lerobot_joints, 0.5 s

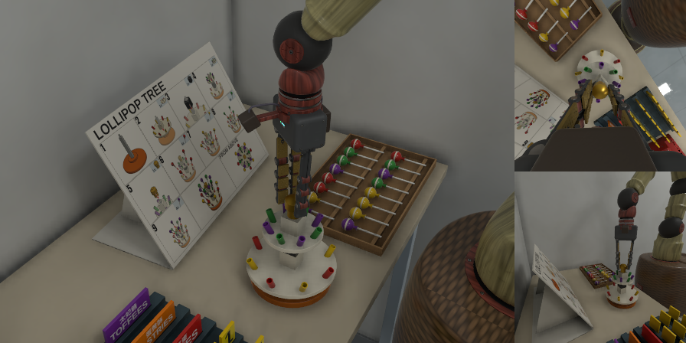R joints -16 -11 34 119 1 39 133, 390 106 186, -1 1 -100, -89 46 1, 33. Torso joints 242. Base. Camera -51 712 788, 53 -61 -59, -76 -65 0
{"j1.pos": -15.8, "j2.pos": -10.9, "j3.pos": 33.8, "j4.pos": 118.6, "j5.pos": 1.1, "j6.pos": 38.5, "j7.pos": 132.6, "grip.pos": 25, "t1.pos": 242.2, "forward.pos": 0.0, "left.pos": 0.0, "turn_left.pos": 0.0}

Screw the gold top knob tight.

{"j1.pos": -15.9, "j2.pos": -11.1, "j3.pos": 33.8, "j4.pos": 118.8, "j5.pos": 0.1, "j6.pos": 38.1, "j7.pos": 153.8, "grip.pos": 20, "t1.pos": 242.2, "forward.pos": 0.0, "left.pos": 0.0, "turn_left.pos": 0.0}
